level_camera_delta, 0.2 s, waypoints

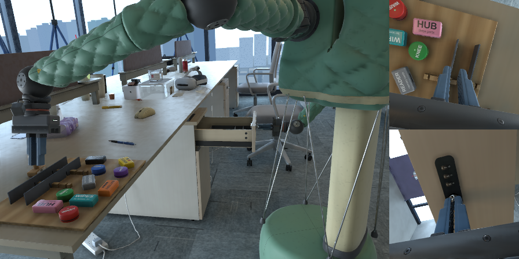R 369 535 1730, -98 0 21, 0 100 0, 4. L -434 287 726, -6 96 -28, -98 0 20, 14. Base. Camera 1140, -2 29 96, 100 5 0

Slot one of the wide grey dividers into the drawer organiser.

R501500500500500500496 L501508508505500499500 B500500500
